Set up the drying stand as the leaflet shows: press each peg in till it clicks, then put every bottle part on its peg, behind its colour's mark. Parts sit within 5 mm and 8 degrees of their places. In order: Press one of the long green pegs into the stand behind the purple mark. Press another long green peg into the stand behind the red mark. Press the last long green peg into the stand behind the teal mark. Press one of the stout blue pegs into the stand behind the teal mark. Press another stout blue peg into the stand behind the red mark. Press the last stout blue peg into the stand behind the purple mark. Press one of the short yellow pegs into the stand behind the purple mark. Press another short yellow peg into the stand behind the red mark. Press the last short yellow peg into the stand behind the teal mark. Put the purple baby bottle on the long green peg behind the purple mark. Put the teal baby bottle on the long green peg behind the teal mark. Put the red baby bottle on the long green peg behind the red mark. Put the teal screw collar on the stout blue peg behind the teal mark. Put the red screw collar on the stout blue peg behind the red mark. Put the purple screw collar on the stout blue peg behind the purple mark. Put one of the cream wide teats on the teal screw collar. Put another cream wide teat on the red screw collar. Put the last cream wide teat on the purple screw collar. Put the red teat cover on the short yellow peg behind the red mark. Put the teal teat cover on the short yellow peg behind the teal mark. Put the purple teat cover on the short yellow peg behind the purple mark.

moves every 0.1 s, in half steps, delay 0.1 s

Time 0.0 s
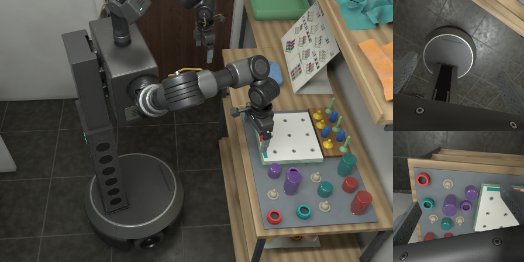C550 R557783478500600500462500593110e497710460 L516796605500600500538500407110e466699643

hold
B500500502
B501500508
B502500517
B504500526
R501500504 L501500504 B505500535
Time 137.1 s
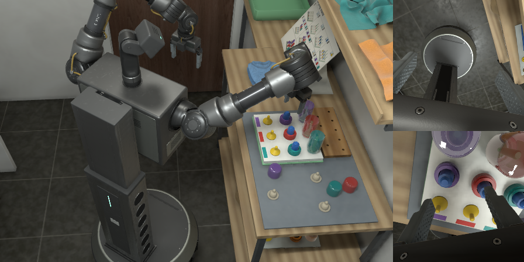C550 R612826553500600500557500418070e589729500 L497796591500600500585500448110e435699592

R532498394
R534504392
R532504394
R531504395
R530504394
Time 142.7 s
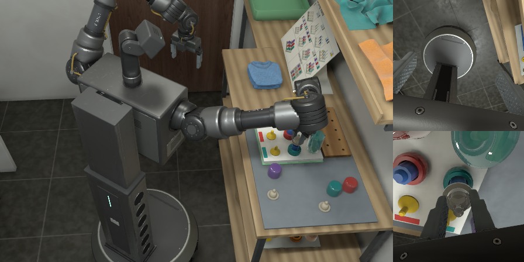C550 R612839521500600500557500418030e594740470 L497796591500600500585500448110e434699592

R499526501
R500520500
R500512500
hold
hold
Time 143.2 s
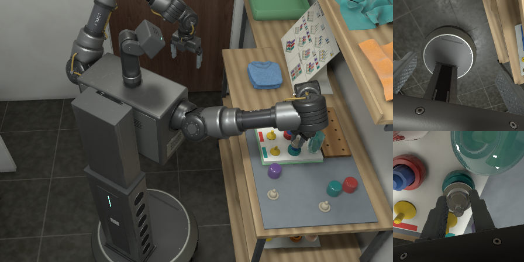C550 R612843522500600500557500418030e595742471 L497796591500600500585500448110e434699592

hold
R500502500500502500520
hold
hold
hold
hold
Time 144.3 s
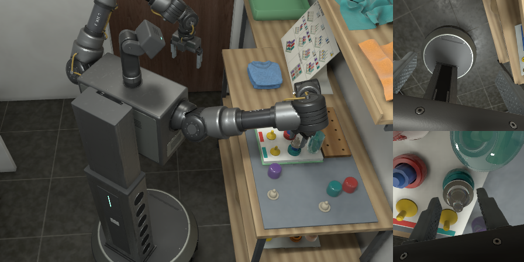C550 R612840522500600500556500417050e594741470 L497796591500600500585500448110e434699592

R513440462
R521470434
R528502412
R532526400
R534536398
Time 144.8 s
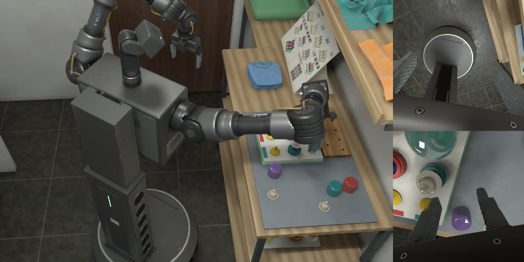C550 R617831507500600500556500417050e589740458 L497796591500600500585500448110e434699592

R532538400
R531538401
R532538400
R532538400
R532538400
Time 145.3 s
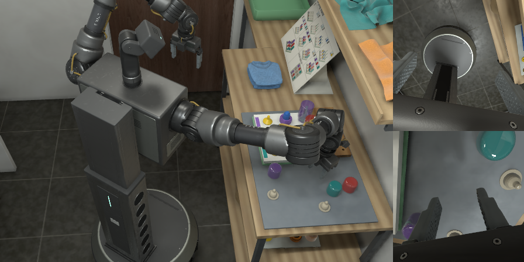C550 R625841481500600500556500417050e585746443 L497796591500600500585500448110e434699592

R532536402
R530532411
R524526425
R516516456
hold
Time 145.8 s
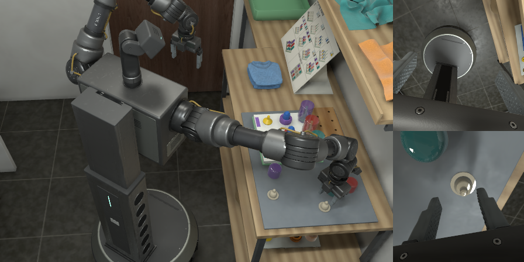C550 R633850459500600500556500417050e582748439 L497796591500600500585500448110e434699592

hold
hold
hold
R500526500
R500550500
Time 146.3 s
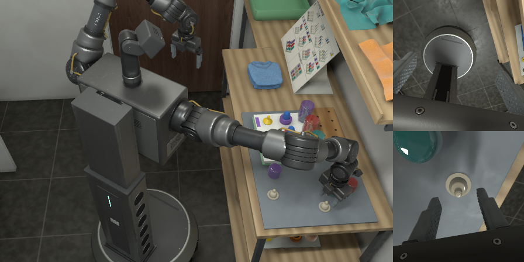C550 R633850458500600500556500417050e582748439 L497796591500600500585500448110e434699592

R499558501
R500546500
R499526501
hold
R500500500
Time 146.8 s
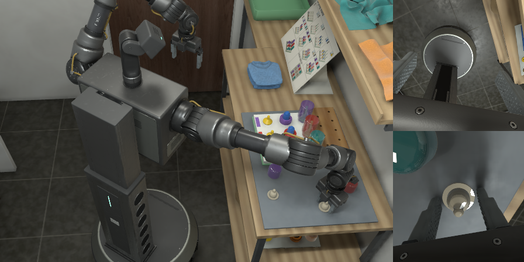C550 R633861458500600500556500417050e585755439 L497796591500600500585500448110e434699592

hold
R500500500
R500500500500500500475
hold
hold
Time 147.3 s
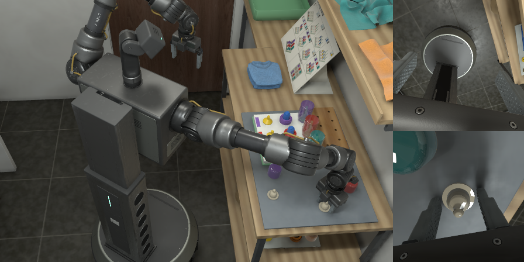C550 R633861458500600500556500417045e586755439 L497796591500600500585500448110e434699592

hold
hold
hold
R499484501
R499456504
R494432520
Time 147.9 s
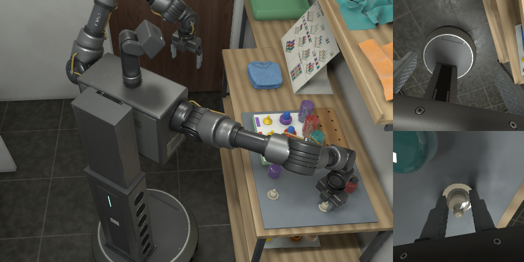C550 R633861459500600500556500417030e585755439 L497796591500600500585500448110e434699592

R487420544
R479426569
R475438588
R473454598
R473460603
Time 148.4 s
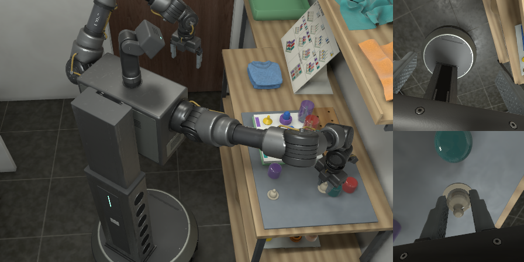C550 R629843471501600499556499417030e583746441 L497796591500600500585500448110e434699592

R472462605
R472462605e518476549
R470462603e516464561
R470462606e514462568
R470462606e511464571
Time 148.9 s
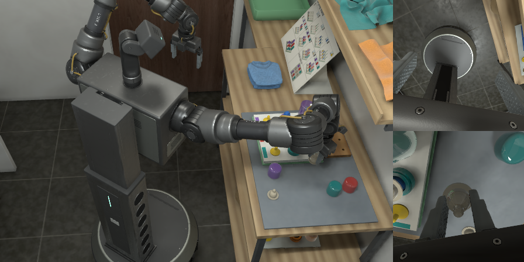C550 R621832500500600499556499417030e588739456 L497796591500600500585500448110e434699592

R472462605e507460575
R473460606e503458579
R473462606e499458583
R472470605e501472581
R472484602503498500500
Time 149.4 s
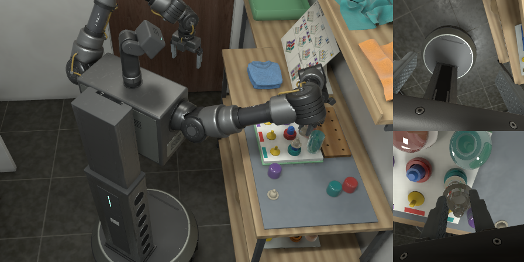C550 R614822527500600499556499417030e589730477 L497796591500600500585500448110e434699592

R479514583
R487552555
R493576527
R500582508
R501564499
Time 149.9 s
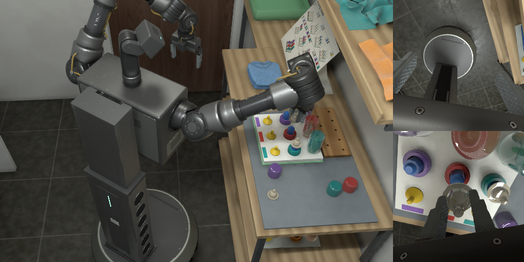C550 R610830543500600499557500418030e592732489 L497796591500600500585500448110e434699592

R500532497
hold
hold
hold
R501512501
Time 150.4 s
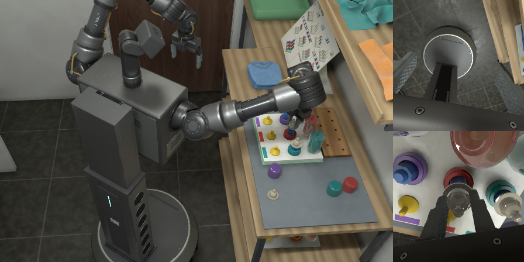C550 R610838543500600500557500418030e594737491 L497796591500600500585500448110e434699592

R501522501
R501526501
R500520500
R500512500
hold
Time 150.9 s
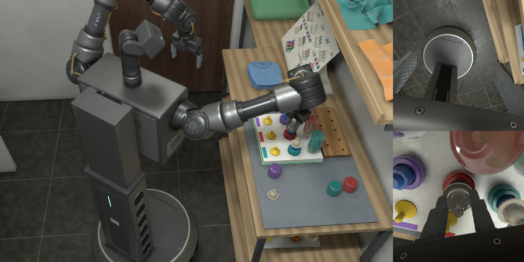C550 R610843543500600500557500418030e595739492 L497796591500600500585500448110e434699592

hold
hold
R499500501500500500520
hold
hold
R499500499
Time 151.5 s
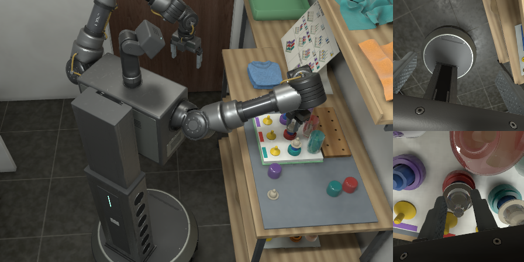C550 R610844543500600500557500418048e595739492 L497796591500600500585500448110e434699592

R499494499
R500470500
R499442496
R491428480
R484434459
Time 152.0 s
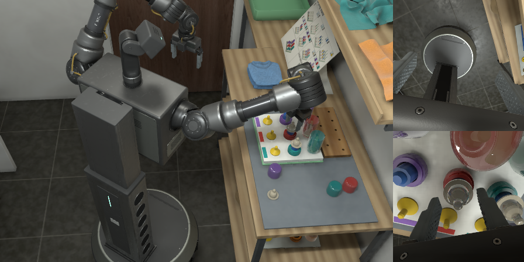C550 R610838543500600500557500418050e594736491 L497796591500600500585500448110e434699592

R474462432e490496419
R469492410
R466514398
R465522397
R463526398e484542397
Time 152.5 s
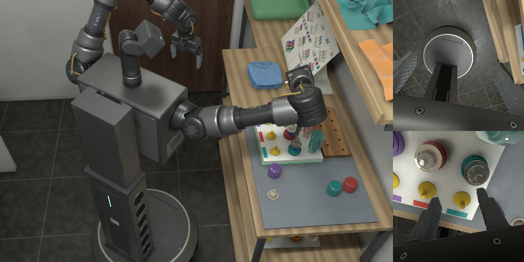C550 R603831522500600501557500418050e591739462 L497796591500600500585500448110e434699592

R462528400e472528404
R460528398e462518408
R460526398e450504414
R462526397e442486422
R462526397
